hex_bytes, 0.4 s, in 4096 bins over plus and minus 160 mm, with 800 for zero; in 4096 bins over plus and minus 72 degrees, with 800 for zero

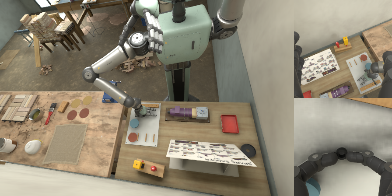R -252 1081 457, 3 100 1, 99 -3 14, 11, tips 0 -17 129, 23 97 134, 0 12 130, -23 94 136. L -97 313 385, -35 61 -71, -83 15 53, 126, tips 0 76 145, 23 -74 147, 0 -74 147, -23 -74 147. Base. Camera 1087, -18 85 49, 98 21 0

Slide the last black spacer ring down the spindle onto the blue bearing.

7F5829719800800800FFF8008127F68007A98318007D37EC8007D081F800800800800800800000800800800800800800800800800800800800800800800
